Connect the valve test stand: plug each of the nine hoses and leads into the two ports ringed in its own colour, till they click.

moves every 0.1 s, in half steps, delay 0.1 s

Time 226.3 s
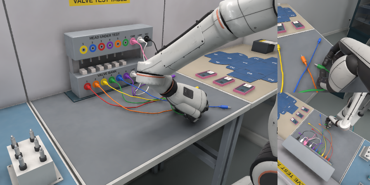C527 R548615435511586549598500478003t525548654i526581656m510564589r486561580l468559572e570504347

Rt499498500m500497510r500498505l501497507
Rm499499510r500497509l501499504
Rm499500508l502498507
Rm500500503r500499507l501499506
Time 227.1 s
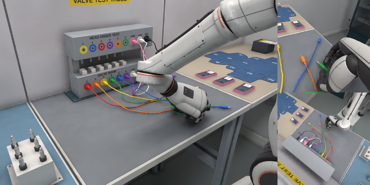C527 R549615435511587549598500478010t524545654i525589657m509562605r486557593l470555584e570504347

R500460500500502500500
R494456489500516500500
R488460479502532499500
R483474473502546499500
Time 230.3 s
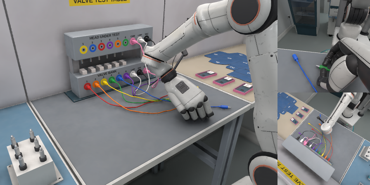C527 R560616432545587522543500410000t525550652i526578655m509562598r486557588l470557579e560512370

R502498499t501510497i502491496m500500496r500501496l500500497
R502492499t500509497i501492496m500500496r500501496l500501497
R502484499t500508497i501492496m500500496r499501496l500501497
R502476499t501504499i501495498m500501496
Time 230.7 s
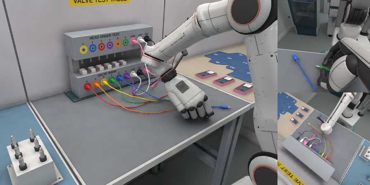C527 R561616432545587521543500410000t525551653i526579656m509562593r486558583l470558575e560511370

R500466497t501501500i500498499r499502498l500501498
R499456498500498500500m500502498l500501499
R479440499497482497500t501502499r500502499
R456424500495464494500t501504499i501496498
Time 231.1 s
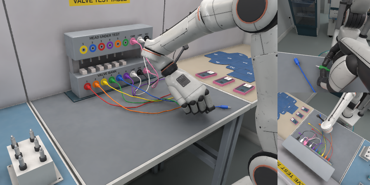C527 R560609432544587522544500410000t525550654i526579656m509563589r485560580l469559572e562510367

R431414505492450491500t501505498i501495497
R412412513491440489500
R403414523493432488500t501506497i501494497
R405420532493430488500t501507497
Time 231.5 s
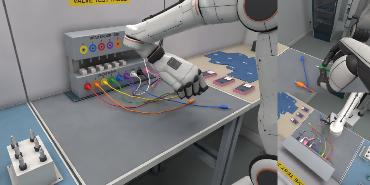C527 R546591433539587532573493431000t525550654i526579656m509564588r486561580l469560572e560508359

R408426542494430487500
R411432553495430488500t501508497i502492497
R413438564497428490500
R417444576497426490500t501509497
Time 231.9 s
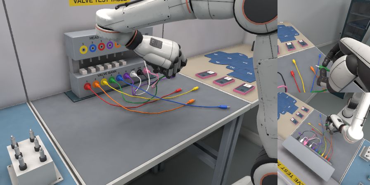C527 R525574443526586544596483477000t525551654i526579656m509564588r486561580l469560572e557508356

R424452586498426491500
R427458597496428493500
R432468606498432494500
R437480609501440494500
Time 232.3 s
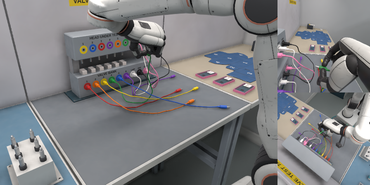C527 R507564462507587548592476530000t525551655i527578657m509564588r486561580l469560572e556508355

R449494592502456496500
R461502566503472500500
R478502539504486502500
R490500519
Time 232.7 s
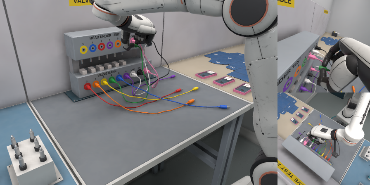C527 R494563481495588547577473558000t525551655i527578657m509564588r486561580l469560572e554510361

R496500508
R498500504t501506497i500494497
Rt501504498i499496498
Ri500496498m500500501
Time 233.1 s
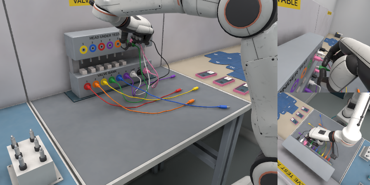C527 R492563484494588548575473560000t525551655i527578657m509564588r486561580l469560572e552511362

hold
Rl501499501
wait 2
R504496499
hold
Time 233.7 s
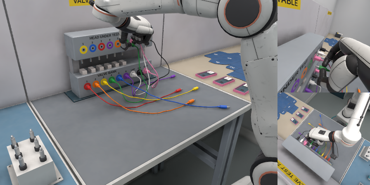C527 R492563485494587548575473560000t525551655i526578657m509564589r486561580l469559573e552511362

hold
R503498497
hold
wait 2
R497498505501502502500
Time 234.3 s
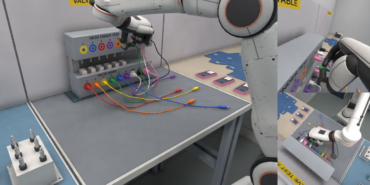C527 R492563485494587548575473560000t525551655i526578657m509564589r486561580l469559573e553511362

R490498510
R489498512500502500500
R489496512500502500500
R493496511
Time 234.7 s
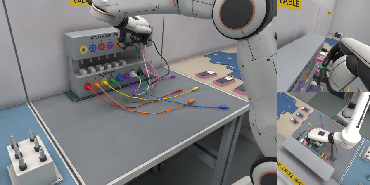C527 R491563486494587549576473559000t525551655i526578657m509564589r486561580l469559573e550513364

R498498507
R499498506
R497498505
hold
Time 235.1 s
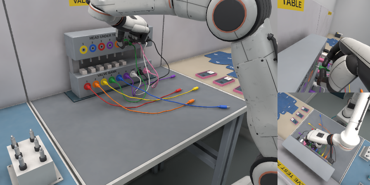C527 R489563489494587549577473558000t525551655i526578657m509564589r486561580l469559573e548514366

hold
Rt502505498
Rt502506497i501495497
Rt502509496i501492496
R501498502t503514493i503487493m500499502r500500501
R500498503t504520490i504482489m500499501
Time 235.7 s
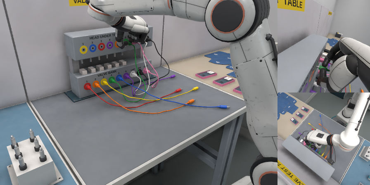C527 R488563489494587549577473558000t525551655i526578657m509564589r486561580l469559573e548514366

R498498504r499500500
R497498505t504520490i504481489m500500499l500501499
R498498507i504481489m500501499r500501499
R497498505r500501499
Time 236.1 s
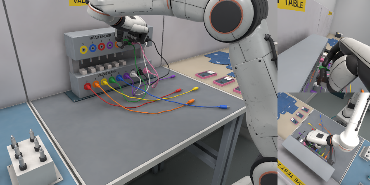C527 R488563490494587549577473558000t525551655i526578657m509563590r485561580l469559573e547515367

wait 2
R501498502t503516492i503485492
R503498500t501505498i501495498
R503498497t500499500i500501500
R503498497
